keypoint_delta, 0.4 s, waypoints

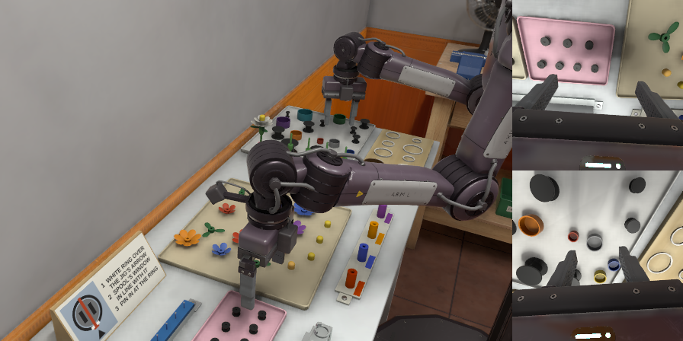R 258 581 1276, 0 100 0, 100 0 2, 59. L 39 571 621, 0 100 0, 43 0 90, 110. Base. Camera 662, 2 51 86, 100 -5 0

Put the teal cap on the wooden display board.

R437508648499499504499499496 L500500500500500500500500500
